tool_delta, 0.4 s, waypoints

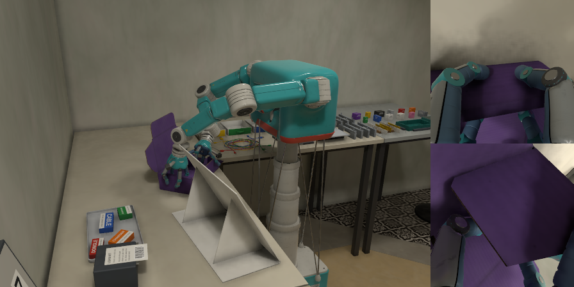R -93 678 1604, -32 55 -77, -21 -84 -51, 24, tips 0 -19 123, 104 0 101, 0 19 124, -93 0 110. L -176 676 1423, -20 98 9, -90 -15 -40, 45, tips 0 28 124, 28 0 124, 0 -30 124, -25 0 123. Base. Camera 1538, 0 34 94, 100 1 0

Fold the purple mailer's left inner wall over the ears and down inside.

R500500501500500500483t500508500i501500500m500490500r500500500 L499499502500500500478t500491496i487500495m500510496r510500497 B500500500
